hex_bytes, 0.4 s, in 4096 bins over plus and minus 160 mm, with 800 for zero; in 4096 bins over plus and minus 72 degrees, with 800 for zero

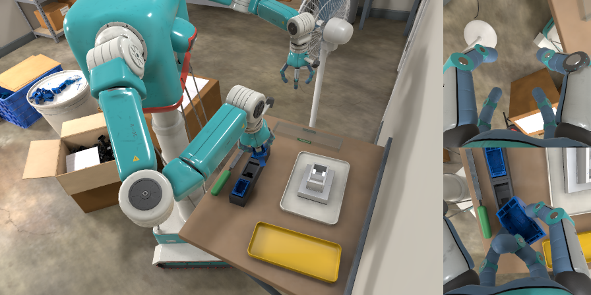R 39 623 586, 14 95 27, 16 25 -95, 71, tips 0 -102 103, 23 0 125, 0 -17 79, -22 0 125. L 218 687 980, 1 100 -3, -23 -3 -97, 64, tips 0 39 123, 39 0 123, 0 -39 123, -39 0 123. Base. Camera 813, -7 72 69, 99 10 0

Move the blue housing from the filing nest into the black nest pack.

5FD876A8A8D484BAEF6EA8008008008008008008008008008008008007F97FE8028008008007DF800800800800800800800800800800800800800800800
